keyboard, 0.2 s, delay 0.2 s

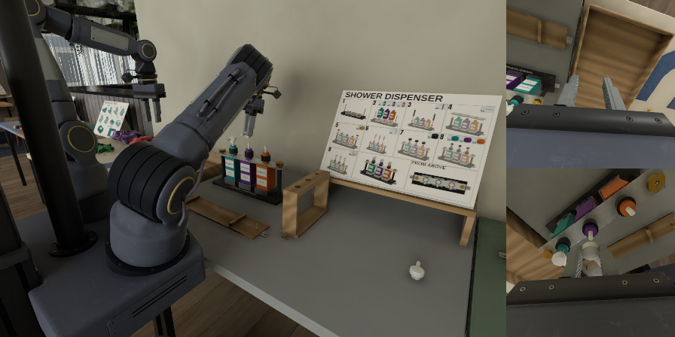R -22 215 969, -16 98 -7, 36 -1 -93, 26. L -364 164 987, 1 100 0, -88 0 48, 38. Base. Camera 444, -1 35 94, 100 2 0

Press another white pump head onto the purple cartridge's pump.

R> d1 f8 s1 x10
